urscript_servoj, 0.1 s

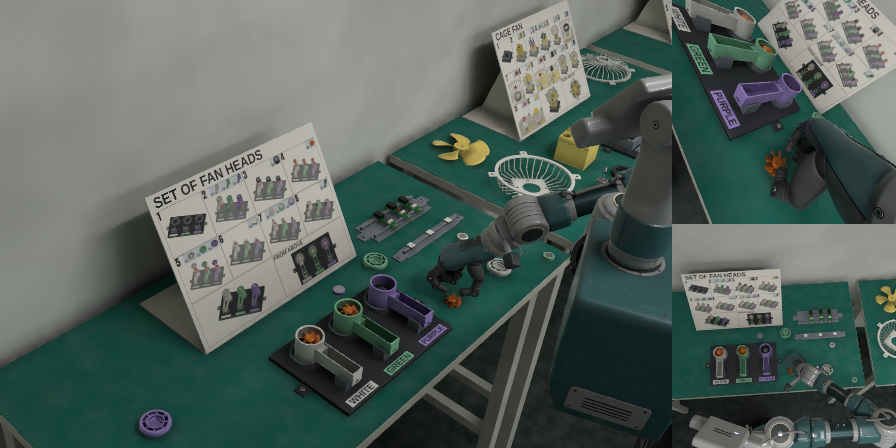R joints 95 114 -128 135 45 -35 29, 312 -336 19, 1 0 -100, 98 17 1, 12, tips 17 28 106, 17 66 107, 7 43 74, -10 41 66, -21 39 60. Torso joints 661. Base. Camera 150 927 1035, 26 -78 -57, -93 -36 7
servoj([1.6625, 1.9869, -2.2304, 2.3608, 0.7827, -0.6044, 0.5088])
rq_move(222)
set_thumb([0.017, 0.028, 0.106])
set_index([0.017, 0.066, 0.107])
set_middle([0.007, 0.043, 0.074])
set_ring([-0.010, 0.041, 0.066])
set_little([-0.021, 0.039, 0.060])
set_torso([0.661])
set_base([0.000, 0.000, 0.0000])

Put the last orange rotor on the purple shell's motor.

servoj([1.6619, 1.9649, -2.2578, 2.3416, 0.7565, -0.5855, 0.5364])
set_thumb([0.017, 0.027, 0.107])
